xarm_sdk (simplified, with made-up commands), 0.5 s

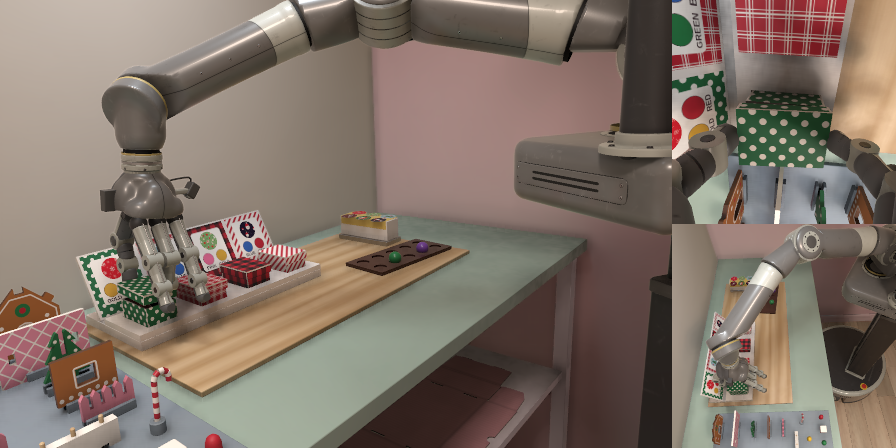R 372 686 96, 1 10 -100, -85 -52 -6, 76, tips 0 -52 176, 30 106 171, 0 48 178, -30 106 171. Base. Camera -497 637 371, 93 -29 -24, -31 -95 -5
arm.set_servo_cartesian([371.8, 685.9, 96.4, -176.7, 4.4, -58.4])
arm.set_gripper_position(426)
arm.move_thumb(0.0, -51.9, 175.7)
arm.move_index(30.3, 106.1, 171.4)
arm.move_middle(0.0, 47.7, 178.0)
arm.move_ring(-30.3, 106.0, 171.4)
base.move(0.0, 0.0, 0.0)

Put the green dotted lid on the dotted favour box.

arm.set_servo_cartesian([371.3, 683.5, 92.3, -176.6, 3.9, -58.5])
arm.set_gripper_position(342)
arm.move_thumb(0.0, -46.3, 176.0)
arm.move_index(30.3, 106.0, 171.5)
arm.move_middle(0.0, 38.8, 177.0)
arm.move_ring(-30.3, 105.9, 171.5)
